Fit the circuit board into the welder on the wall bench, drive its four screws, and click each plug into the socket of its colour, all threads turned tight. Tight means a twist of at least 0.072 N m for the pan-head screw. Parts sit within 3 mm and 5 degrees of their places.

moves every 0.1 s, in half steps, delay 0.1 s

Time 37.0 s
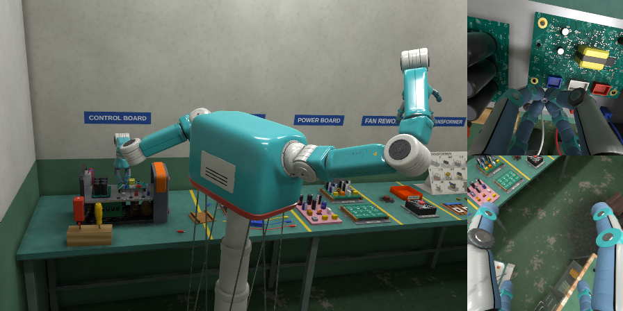C519 R650556559546574549533538413126t500427623i572500623m500572623r428500623e616575492 L370702706501600500534500594006t500509623i510500623m500489623r490500623e401638641

L486516497m499502499
L494506498m499502499
L498500499m499502499
Lm499502499
L500498500m499502499
Lm499502499
L499500502m499502499
L497502503m499502499
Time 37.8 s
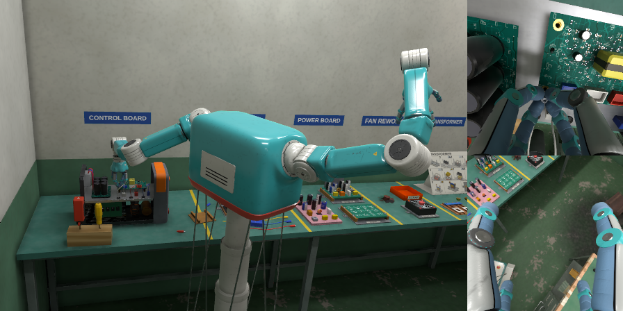C519 R651556559546574549533538413126t500427623i572500623m500572623r428500623e616575492 L368706705501600500534500594006t500509623i510500623m500489623r490500623e401639643

L497504503m499502499
L499506502m499502499
L500506500m499502499
L501506498m499502499
Lm499502499
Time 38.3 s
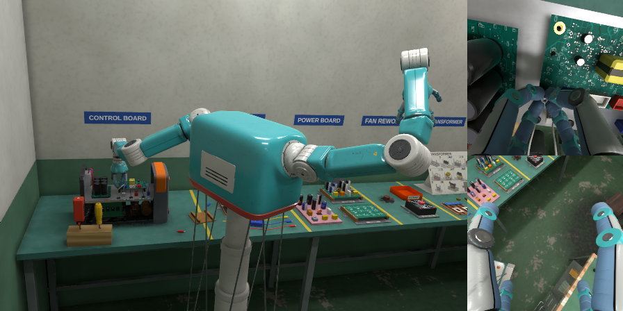C519 R651556559546574549533538413126t500427623i572500623m500572623r428500623e616575492 L367707706501600500534500594006t500509623i510500623m500489623r490500623e402640644

L500500500m499502499
Lt500499500m499502499
Lm499502499
Lm499502499
Lm499501499
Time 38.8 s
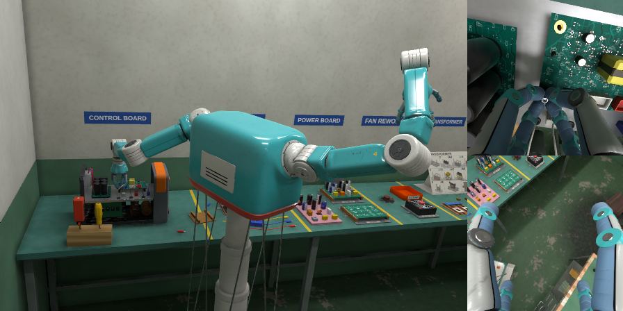C519 R651556559546574549533538413126t500427623i572500623m500572623r428500623e616575492 L367708706501600500534500594006t500510623i510500623m500490623r490500623e402640644

Lm499501499
Li499500500m500501500r501500500
Lt500501500i500500501m500501500r501500500
L500498500t500502500i502500500m500499500r499500500
Lt500503500i503500500m500497500r497500500
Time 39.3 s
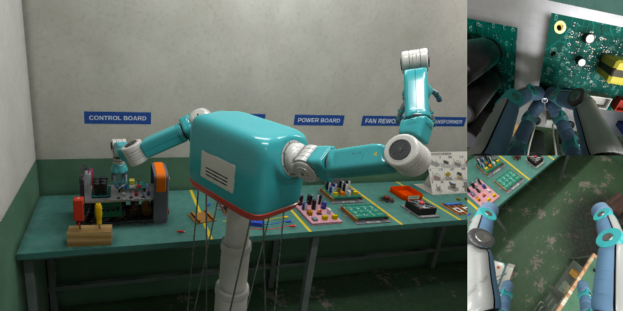C519 R651556559546574549533538413126t500427623i572500623m500572623r428500623e616575492 L367708706501600500534500594007t500510623i510500624m500489623r490500624e402640644

hold
Lt500502500i502500500m500499500
hold
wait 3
L504480501t500506500i506500500m500494500r494500500
L509460503
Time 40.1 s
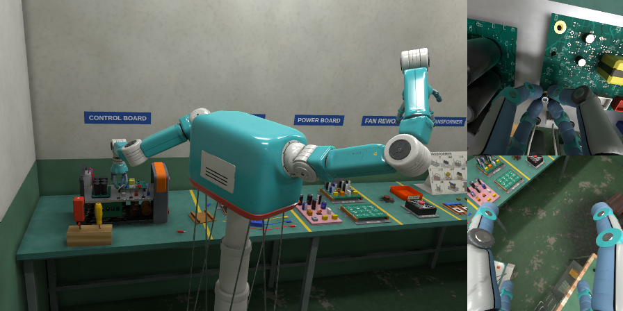C519 R651556559546574549533538413126t500427623i572500623m500572623r428500623e616575492 L367708706501600500534500594013t500513623i513500624m500487623r487500624e402640644

L526438505t500504500e493486483
L544426507
L559422508500502500500
L571422508
L582432508501504498500
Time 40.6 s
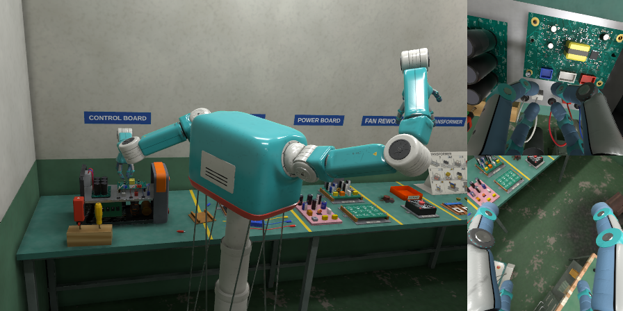C519 R651556559546574549533538413126t500427623i572500623m500572623r428500623e616575492 L376692707500600500534500594024t500519623i519500624m500481623r481500624e400635639

L591440507501506498500e499494491
L598452505500506500500e503504499
L602462506500506500500e504510508
L604472507501506498500
L606482508501506498500
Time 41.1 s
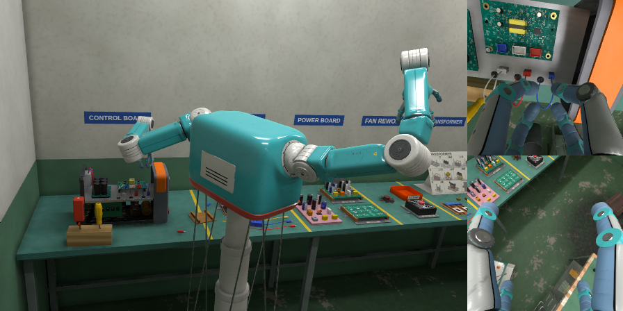C519 R651556559546574549533538413126t500427623i572500623m500572623r428500623e616575492 L401677709500600500539500592024t500519623i519500624m500481623r481500624e400634637

L607492508498506499500
L609502511498506499500
L605514514500506500500e506516549
L604524513501506498500e505508553
L602534511501506498500e510514556
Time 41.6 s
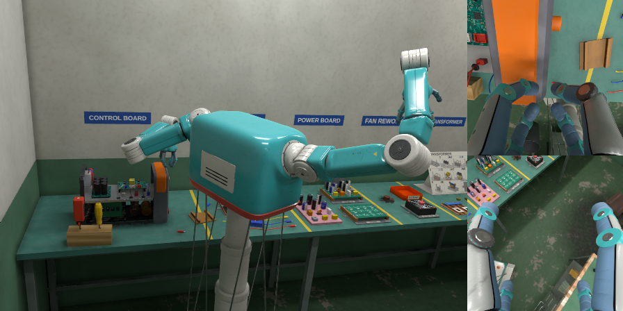C519 R651556559546574549533538413126t500427623i572500623m500572623r428500623e616575492 L430677712500600500544500590024t500519623i519500624m500481623r481500624e401638647

L598542511501506498500e510508563
L594548510e518514564
L593550507500506500500e529528563
L594552505500506500500e529522568
L592554505501506498500e536524566
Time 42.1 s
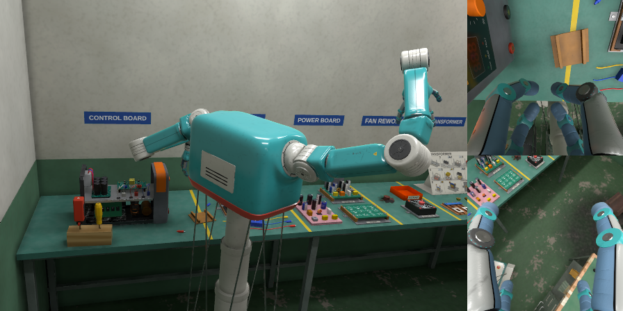C519 R651556559546574549533538413126t500427623i572500623m500572623r428500623e616575492 L457689714500600500549500587024t500519623i519500624m500481623r481500624e405643664

L590556504501506498500
L590556502500506500500
L591556500500506500500
L592556498501506498500
L592554498501506498500
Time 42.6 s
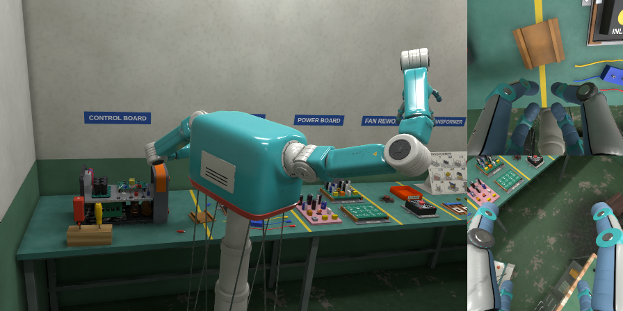C519 R651556559546574549533538413126t500427623i572500623m500572623r428500623e616575492 L482704716500600500554500584024t500519623i519500624m500481623r481500624e419653680

L592554498500506500500
L592554498500506500500e583548517
L592552497500506500500
L592552497500506500500
L592552497501506498500
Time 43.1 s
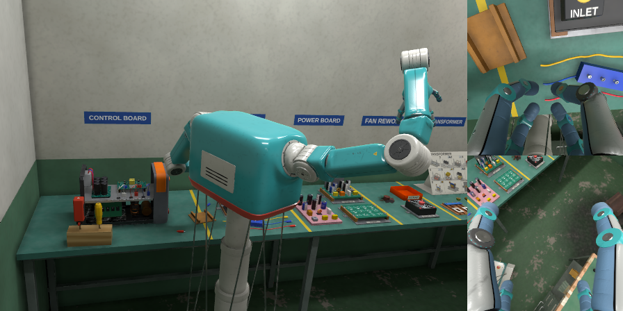C519 R651556560546574549533538413126t500427623i572500623m500572623r428500623e616575492 L507720715500600500558500581024t500519623i519500624m500481623r481500624e441666687

L594550497501506498500e584520519
L592548497e587510524
L592546497500504500500e589506519
L588542497e586498520
L569532497e571496516
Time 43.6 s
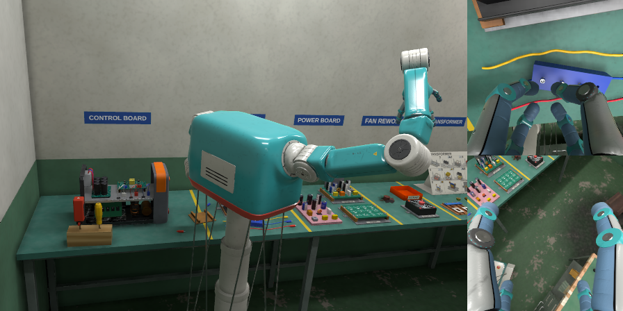C519 R651556560546574549533538413126t500427623i572500623m500572623r428500623e616575492 L533734715500600500562500579024t500519623i519500624m500481623r481500624e465671692

L547522498
L529512497501500498500
L515504501
L504500499
hold
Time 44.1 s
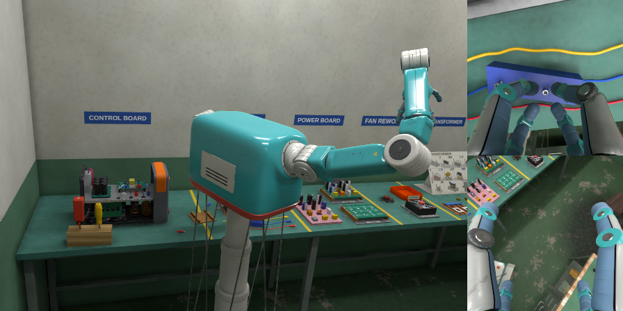C519 R651556560546574549533538413126t500427623i572500623m500572623r428500623e616575492 L545740715500600500562500578024t500519623i519500624m500481623r481500624e477670694

hold
hold
L499510497t500497499i495500498m500503499r505500498e502496505
L498522495t500492497i488500495m500511496r512500495e503494510
L498524495t500497499i495500498m500504498r505500498e504496506
L497520497t500501501i502500501m500499501r498500501
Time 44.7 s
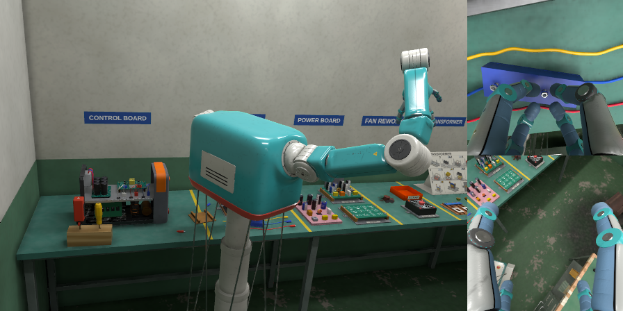C519 R651556559546574549533538413126t500427623i572500623m500572623r428500623e616575492 L545743714500600500562500578017t500515622i515500622m500484622r485500622e478670695

hold
hold
L500498500t500502501
hold
Lt500496500i497500500m500504500r503500500
Li496500500r504500500
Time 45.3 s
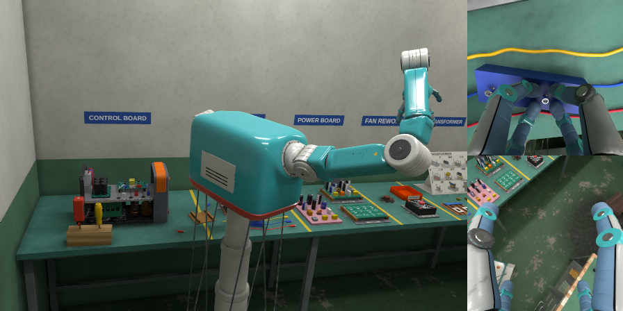C519 R651556559546574549533538413126t500427623i572500623m500572623r428500623e616575492 L545745714500600500562500578018t500516623i516500623m500484623r484500623e478670695

Lt500495500i496500500m500505500r504500500
Lt500495500i496500500m500505500r504500500
Lt500495500i496500500m500505500r504500500
Lt500495500i495500500m500503500r505500500
L500500500t500501500i495500500m500499500r505500500
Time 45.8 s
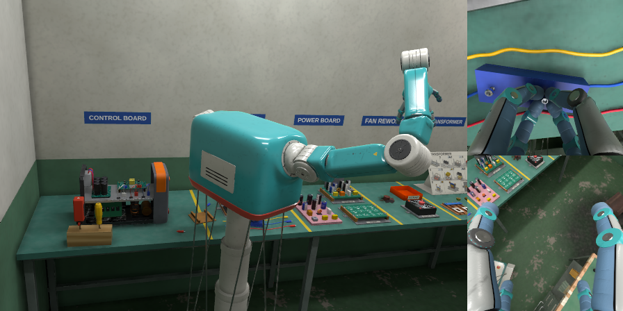C519 R651556559546574549533538413126t500427623i572500623m500572623r428500623e616575492 L545745714500600500562500578006t500509624i511500623m500489624r489500623e478670695

Lt500501499i497500500r500500499
Lt500495498i495500497m500507497r505500497
Lt500494498
Lr506500497
hold
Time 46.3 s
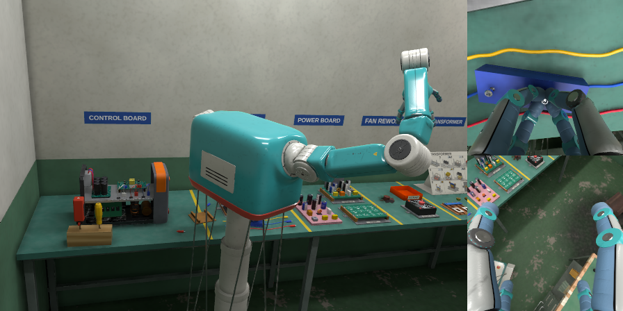C519 R651556559546574549533538413126t500427623i572500623m500572623r428500623e616575492 L545745714500600500562500578005t500508623i509500623m500490623r490500623e478670695

hold
hold
hold
hold
L498484499i497500499r504500498
L492466499t500497498i498500499m500505498
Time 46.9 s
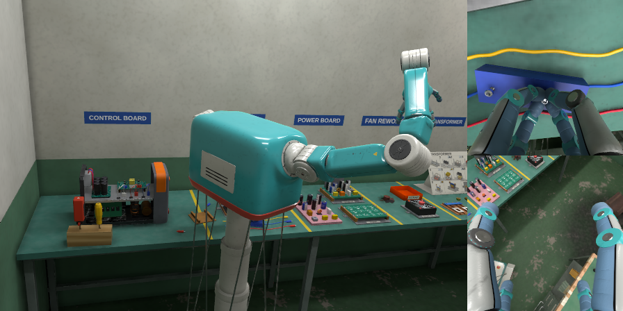C519 R651556559546574549533538413126t500427623i572500623m500572623r428500623e616575492 L545745714500600500562500578005t500508624i509500623m500489624r490500623e478670695

L472448501r503500499
L451438500i499500499m500505498
L432430501t500497499
L418426503
L411428505500500500500i498500499m500504498
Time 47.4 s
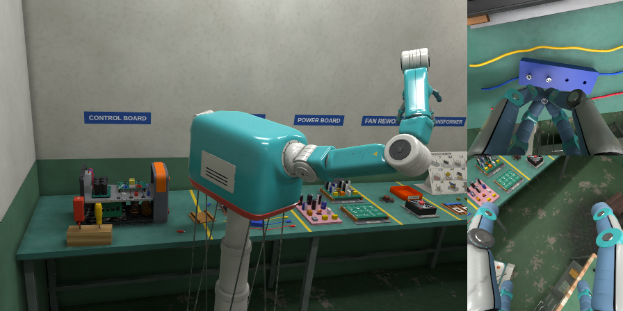C519 R651556560546574549533538413126t500427623i572500623m500572623r428500623e616575492 L533730714500600500562499578005t500508624i510500623m500489624r490500623e465667698

L409432506501500498500e406466503
L406434507r502500499e405460498
L406438509
L404440513
L402442512499500497500
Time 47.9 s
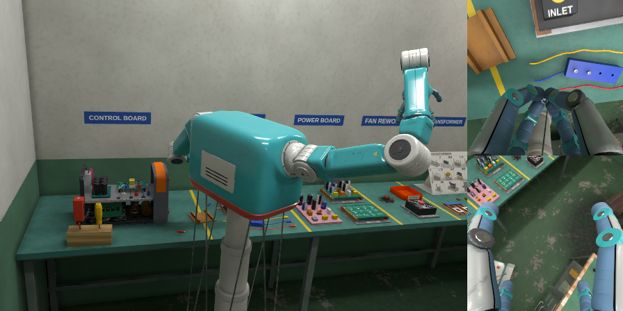C519 R651556559546574549533538413126t500427623i572500623m500572623r428500623e616575492 L508712716502600501562498578005t500508624i510500623m500489624r490500623e439656699

L403442510
L401442510501502498500
L402444506e419422465
L402446501e424424452
L399446496500500500500e428426439
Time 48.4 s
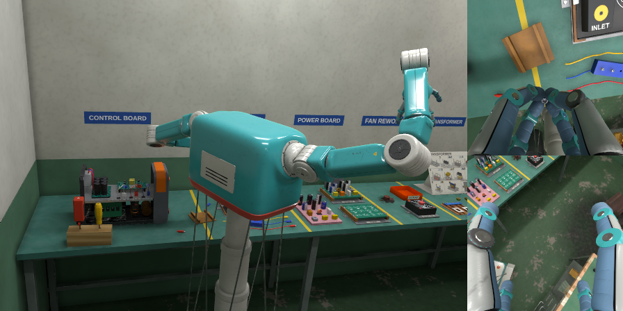C519 R651556560546574549533538413126t500427623i572500623m500572623r428500623e616575492 L482697718504600501563497577005t500508624i510500623m500489624r490500623e415635693

L398446496501500498500
L396450493e443448414
L397452491e454486397
L396454489500502500500e468520385
L394458488e483538386
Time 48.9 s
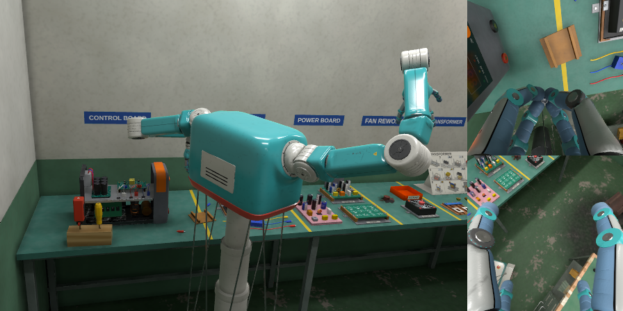C519 R651556559546574549533538413126t500427623i572500623m500572623r428500623e616575492 L454684716505600502563496577005t500508624i510500623m500489624r490500623e398621671

L392462487500500500500e498544397
L390466487500500500500e505538413
L392472487e509530431
L391478489501502498500e507518443
L390486489t500498499r502499499e502498452
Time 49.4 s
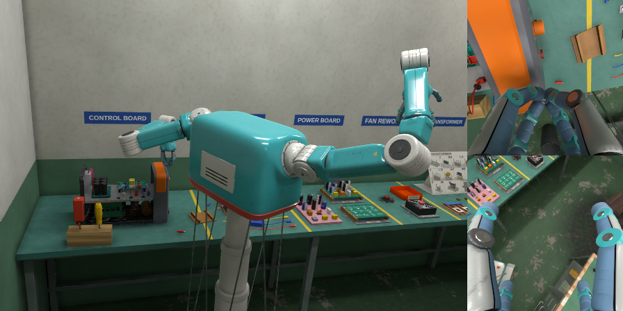C519 R651556559546574549533538413126t500427623i572500623m500572623r428500623e616575492 L425675713506600502564494577005t500508624i510500623m500489624r490500623e397630645

L390496489r502499499e499490466
L396514493r502499499e509514482
L408536497500502500500r503499499e511526493
L434560502e510526501
L459578507e513530507
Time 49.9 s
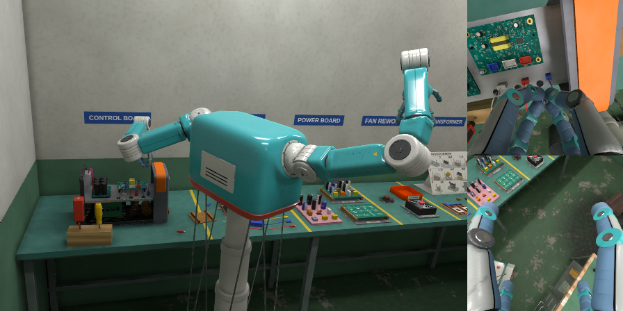C519 R651556559546574549533538413126t500427623i572500623m500572623r428500623e616575492 L397680711508600502564493576006t500508624i510500623m500489624r490500623e399633638

L490590511500500500500e519540513
L510594514
L519572513
L516546508
L511526504
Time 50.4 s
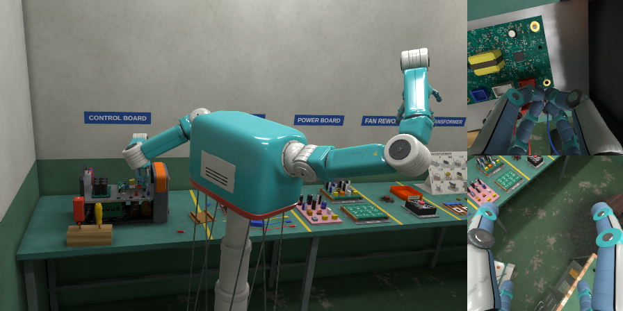C519 R651556560546574549533538413126t500427623i572500623m500572623r428500623e616575492 L397702714508600502565493576006t500508624i510500623m500489624r490500624e403642641

L506512502
L504504501
hold
hold
hold
L496502499
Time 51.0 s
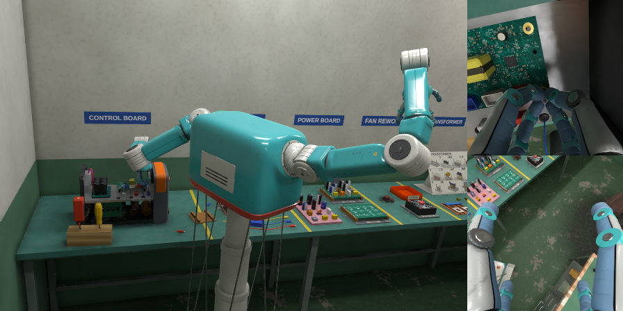C519 R651556559546574549533538413126t500427623i572500623m500572623r428500623e616575492 L398705714508600502564493576006t500508624i510500623m500489624r490500624e404644641

L494506500
L496508501
L500508500
L500506500
L500506500
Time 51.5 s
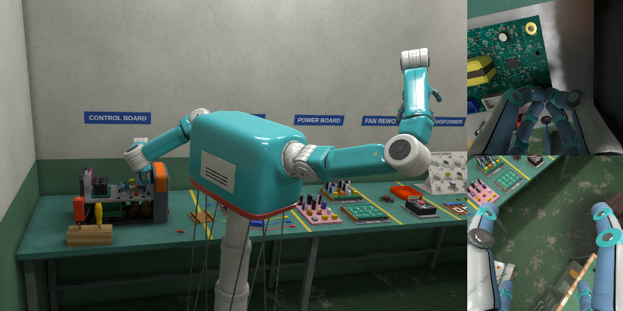C519 R651556559546574549533538413126t500427623i572500623m500572623r428500623e616575492 L397707714508600502565493576006t500508624i510500623m500489624r490500624e405645642

hold
L502500501
hold
hold
hold
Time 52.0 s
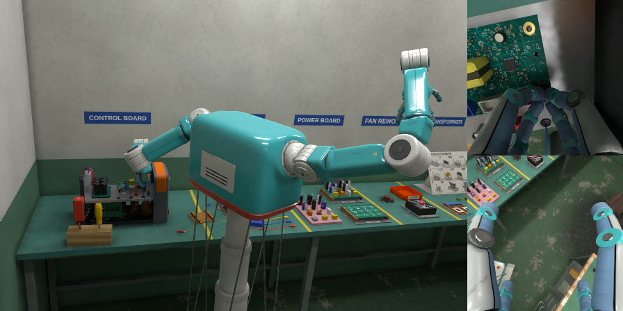C519 R651556559546574549533538413126t500427623i572500623m500572623r428500623e616575492 L397708714508600502564493576005t500508624i510500623m500489624r490500624e405645642

Lt500499499i499500500m500502499r501500499
Lt500499500i499500500m500501500r501500500
Lt500501500i502500500m500498500r498500500
Lt500503500i503500500m500497500r497500500
Lt500504500i504500500m500496500r496500500
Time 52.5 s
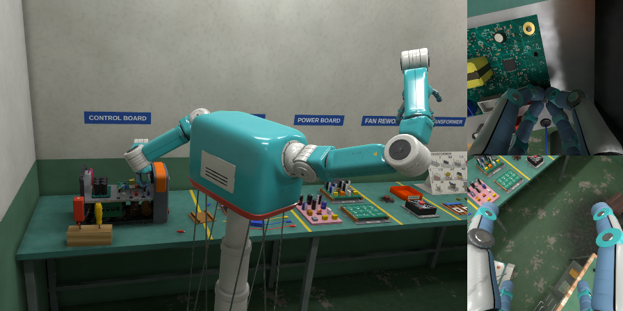C519 R651556559546574549533538413126t500427623i572500623m500572623r428500623e616575492 L398708714508600502564493576007t500509624i510500623m500488624r489500624e405645642

Li502500500m500497500r498500500
Lt500502500
hold
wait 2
L496480499t500506500i506500500m500494500r494500500
L491458497r495500500e492486493
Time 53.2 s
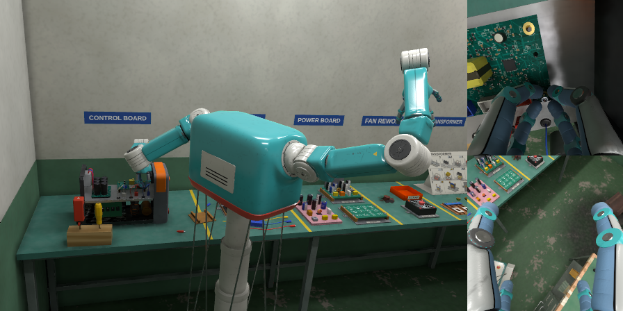C519 R651556559546574549533538413126t500427623i572500623m500572623r428500623e616575492 L398707714508600502564493576015t500513624i513500623m500485624r486500624e405645642

L479436493t500504499m500497499e486474491
L470422489e481464489
L476408489e479458488
L491404490
L517414493
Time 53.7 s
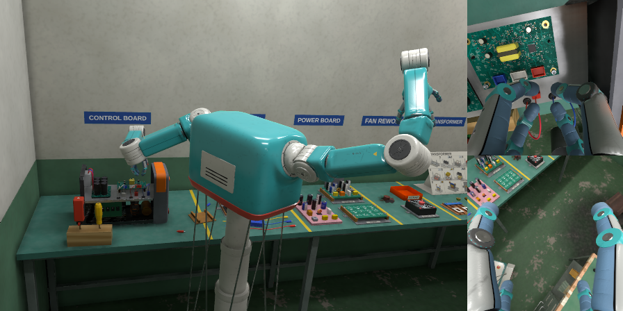C519 R650556559546574549533538413126t500427623i572500623m500572623r428500623e616575492 L392688712508600503565493576024t500518623i519500623m500481623r482500624e401637639

L546432497499500502500
L573452503
L594470505
L604488507500498500500e506520519
L604500505e510526527
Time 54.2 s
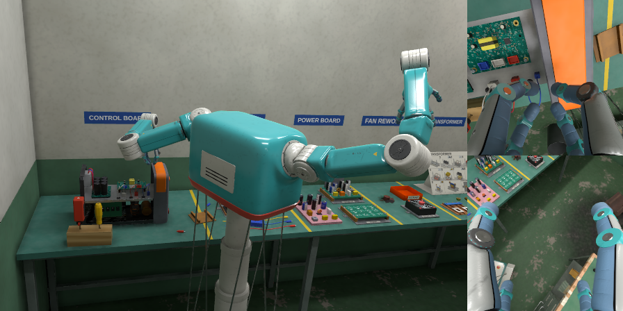C519 R651556559546574549533538413126t500427623i572500623m500572623r428500623e616575492 L409674712507600502565494576024t500518623i519500623m500481623r481500624e398632639

L606510508499498502500e513532536
L606518508
L604524507500498500500
L604526507500498500500e512520551
L601530508500498500500e509510558
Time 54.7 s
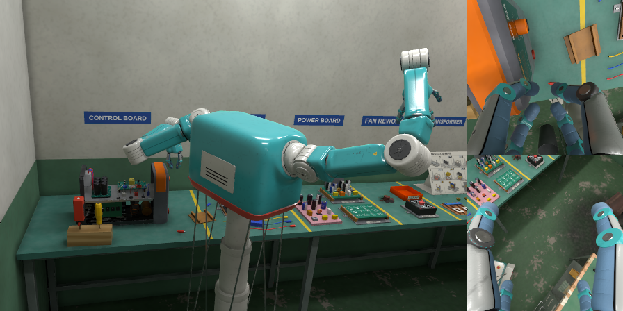C519 R651556559546574549533538413126t500427623i572500623m500572623r428500623e616575492 L438678714505600502563495577024t500518623i519500623m500481623r481500624e402640649

L600536506499498502500e510504567
L598540505e518508570
L596540504500498500500e531524568
L597544502e543538564
L595548502500498500500e544528568
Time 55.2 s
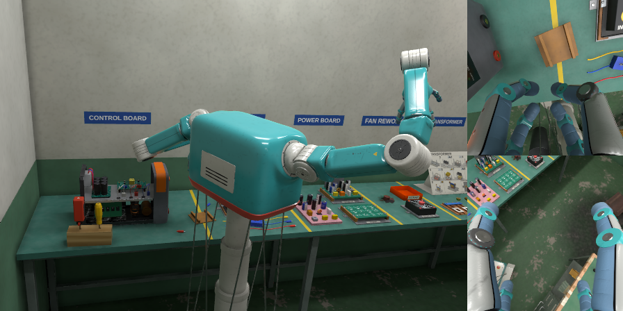C519 R651556559546574549533538413126t500427623i572500623m500572623r428500623e616575492 L465689715504600502562496578024t500518623i519500623m500481623r481500624e406644667

L590550502499498502500e549528566
L590552502499498502500
L587556499
L586560496500498500500
L584562496500498500500
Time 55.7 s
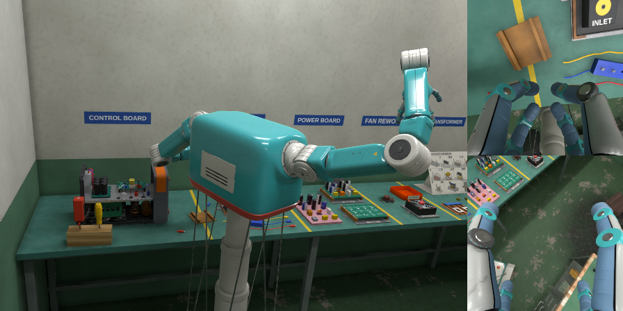C519 R651556560546574549533538413126t500427623i572500623m500572623r428500623e616575492 L490704716502600501561498579024t500518623i519500623m500481623r481500624e422655683

L584564496500498500500
L582566497500498500500
L581566499
L583562500499498502500
L586560496
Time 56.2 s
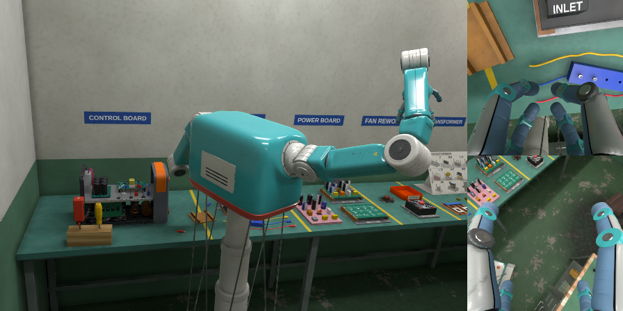C519 R651556560546574549533538413126t500427623i572500623m500572623r428500623e616575492 L513723715501600501559499581024t500518623i519500623m500481623r481500624e442667687

L588558497e583516517
L582554495e579510517
L568544494e565502519
L550534490e550498514
L530518494
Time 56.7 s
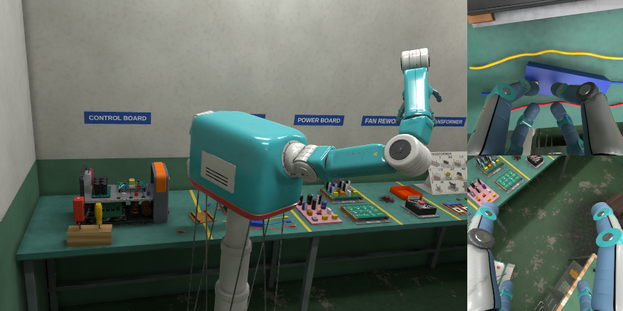C519 R651556560546574549533538413126t500427623i572500623m500572623r428500623e616575492 L534737714500600501559500581024t500518623i519500623m500481623r481500624e464671691

L517508495
hold
L500500500
hold
hold
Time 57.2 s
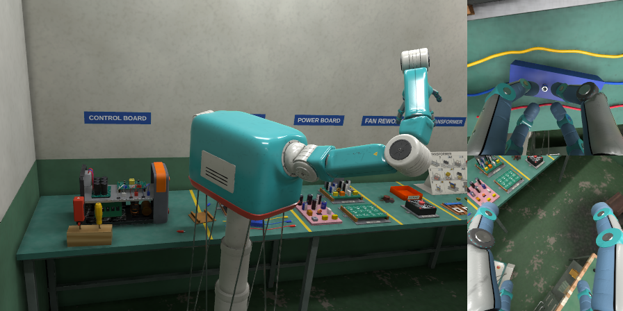C519 R651556560546574549533538413126t500427623i572500623m500572623r428500623e616575492 L537740714500600501559499581024t500518623i519500623m500481623r481500624e469671692

L498510499t500498500i498500500m500502500r502500499
L497524501t500495498i491500497m500508497r510500496
L499526502t500499500i498500500m500502500r502500499
L500520500t500494498i491500496m500508497r509500496
L500510500t500501501i503500501m500498501r496500501
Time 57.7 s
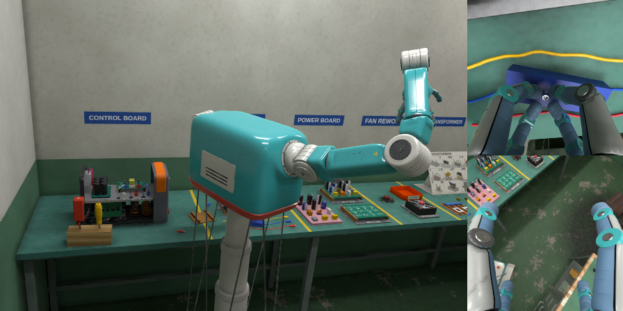C519 R651556560546574549533538413126t500427623i572500623m500572623r428500623e616575492 L537745714500600500559499581017t500516622i514500622m500485622r486500622e470672691

Lt500502501m500497502r496500502
Lm500496502
hold
Lt500497501i497500501m500503501r503500501
Lt500496500i496500500m500504500r504500500
Lt500495500i495500500m500505500r505500500
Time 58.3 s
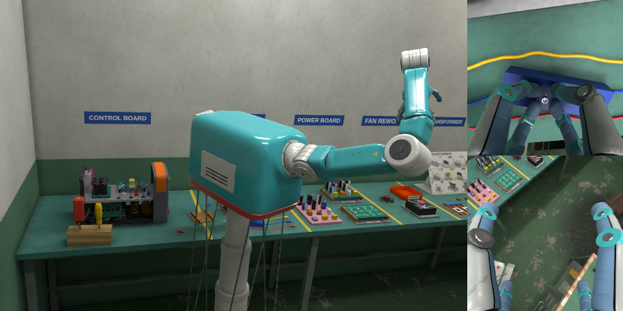C519 R651556559546574549533538413126t500427623i572500623m500572623r428500623e616575492 L537745714501600500559499581018t500516623i516500623m500485623r485500623e471672691

Lt500494500i494500500m500505500r505500500
Lt500495500i495500500m500500501r505500500
Lt500495500i494500500m500499500r505500500
Lt500499499i498500499m500502499r502500499
Lt500496498i494500497m500508497r506500497
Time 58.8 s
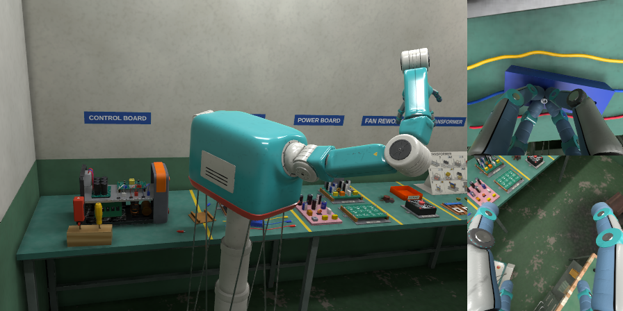C519 R651556559546574549533538413126t500427623i572500623m500572623r428500623e616575492 L537745714501600500559499581007t500509624i510500624m500488624r490500624e471672691

Lm500509496
Lt500497498m500507497
Lm500505497
hold
hold
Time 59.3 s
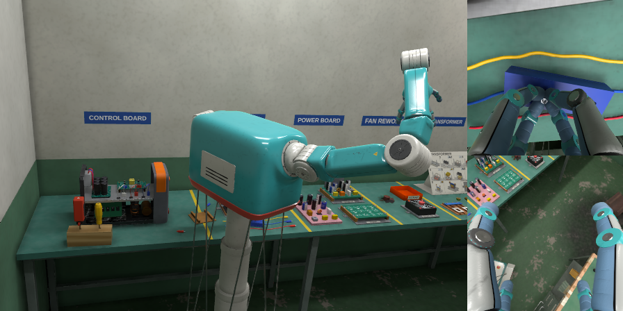C519 R651556559546574549533538413126t500427623i572500623m500572623r428500623e616575492 L537745714501600501559499581005t500508623i509500624m500489623r491500623e471672691

hold
L496484499t500498499i495500497m500504498r504500497
L491468501i496500498m500504499r504500498
L471456505m500503499r503500498
L447448507t500499500
L426442510i497500499
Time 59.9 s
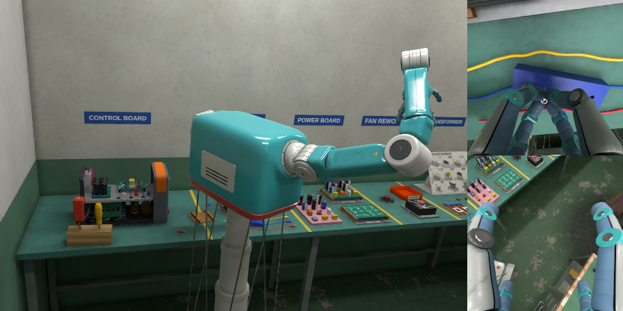C519 R651556560546574549533538413126t500427623i572500623m500572623r428500623e616575492 L534740714501600501559499581006t500508623i509500623m500489623r491500623e466671692

L418436511
L411434511m500503499r503500499
L412434509499498502500e413466499
L412436509e417462494
L410436509
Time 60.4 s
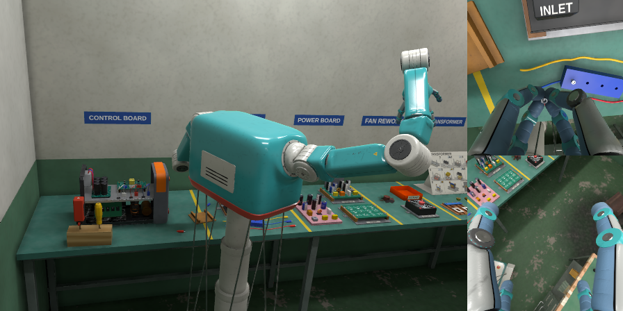C519 R651556560546574549533538413126t500427623i572500623m500572623r428500623e616575492 L512723717500600501558499581006t500509623i510500624m500489624r490500623e443663694

L410438509500498500500
L410440509
L410440509498498499500
L408440508
L406442507499498502500e429434467
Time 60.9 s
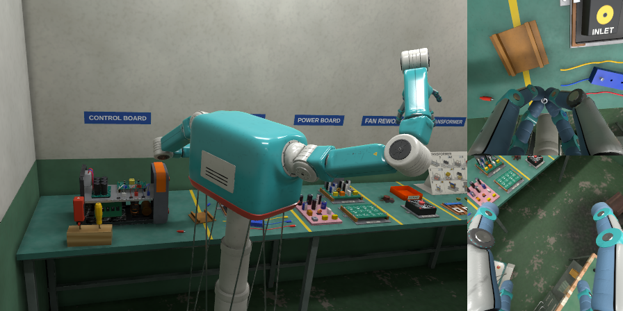C519 R651556560546574549533538413126t500427623i572500623m500572623r428500623e616575492 L488707719501600500557499582006t500509623i510500624m500489624r490500623e421647691

L406442507499496502500e436438458
L407442505
L407444505500498500500
L406446507500498500500
L404446507e462462438
